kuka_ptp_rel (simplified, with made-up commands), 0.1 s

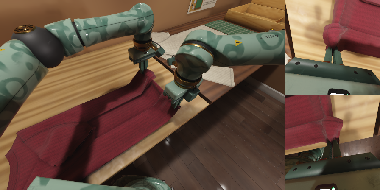R joints 117 30 -101 120 -114 99 19, 428 -95 95, 1 -3 -100, 63 -78 3, 7. L joints 106 12 -90 70 126 -109 -48, 600 44 96, 2 -2 -100, -63 78 -3, 6. Torso joints 212. Base. Head 6 53. Camera 197 7 437, 60 6 -80, 10 -99 0

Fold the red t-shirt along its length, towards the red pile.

R: PTP_REL {A1 1.75, A2 -1.70, A3 1.38, A4 0.42, A5 1.06, A6 1.76, A7 1.25}
R: GRIP(6.8)
L: PTP_REL {A1 1.59, A2 2.70, A3 0.33, A4 4.10, A5 1.32, A6 -0.53, A7 1.69}
L: GRIP(6.6)
